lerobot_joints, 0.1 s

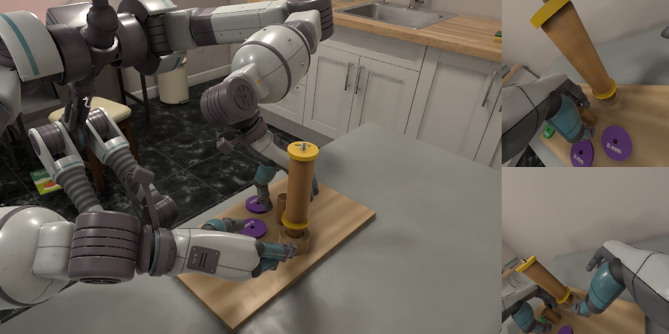R joints 92 49 -45 93 -75 48 -145, 846 -140 955, -15 87 -46, 98 18 1, 53, tips 22 7 153, 22 107 154, 8 54 93. L joints 140 26 -103 107 67 -98 119, 759 30 879, -1 0 -100, -77 -64 0, 42, tips 21 -26 153, 33 -89 154, 9 -89 154. Torso joints 274. Camera 1159 -514 1411, -56 62 -55, 73 68 2
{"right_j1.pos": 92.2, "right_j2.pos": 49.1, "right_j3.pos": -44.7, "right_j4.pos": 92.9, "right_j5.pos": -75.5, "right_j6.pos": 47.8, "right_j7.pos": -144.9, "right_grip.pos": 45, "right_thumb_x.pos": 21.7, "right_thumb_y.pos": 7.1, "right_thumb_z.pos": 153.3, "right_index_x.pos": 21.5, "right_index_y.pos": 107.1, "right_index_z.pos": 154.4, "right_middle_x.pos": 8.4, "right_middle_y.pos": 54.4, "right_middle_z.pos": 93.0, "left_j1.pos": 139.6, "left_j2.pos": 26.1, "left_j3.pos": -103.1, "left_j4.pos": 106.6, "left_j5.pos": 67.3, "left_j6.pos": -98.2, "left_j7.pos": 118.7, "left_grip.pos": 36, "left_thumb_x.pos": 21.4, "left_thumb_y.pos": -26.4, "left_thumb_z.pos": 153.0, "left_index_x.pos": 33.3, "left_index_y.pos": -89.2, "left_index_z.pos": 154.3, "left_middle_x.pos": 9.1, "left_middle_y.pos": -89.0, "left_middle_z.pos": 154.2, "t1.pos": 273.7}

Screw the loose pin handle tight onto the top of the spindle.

{"right_j1.pos": 92.2, "right_j2.pos": 49.2, "right_j3.pos": -44.7, "right_j4.pos": 92.9, "right_j5.pos": -75.5, "right_j6.pos": 47.8, "right_j7.pos": -144.9, "right_grip.pos": 33, "right_thumb_x.pos": 21.7, "right_thumb_y.pos": 18.1, "right_thumb_z.pos": 153.3, "right_index_x.pos": 21.5, "right_index_y.pos": 96.1, "right_index_z.pos": 154.4, "right_middle_x.pos": 8.4, "right_middle_y.pos": 54.6, "right_middle_z.pos": 92.4, "left_j1.pos": 139.4, "left_j2.pos": 26.1, "left_j3.pos": -103.1, "left_j4.pos": 106.7, "left_j5.pos": 67.1, "left_j6.pos": -98.2, "left_j7.pos": 118.9, "left_grip.pos": 35, "left_thumb_x.pos": 21.6, "left_thumb_y.pos": -26.3, "left_thumb_z.pos": 152.9, "left_index_x.pos": 33.3, "left_index_y.pos": -89.3, "left_index_z.pos": 154.2, "left_middle_x.pos": 9.1, "left_middle_y.pos": -88.5, "left_middle_z.pos": 154.0, "t1.pos": 273.6}
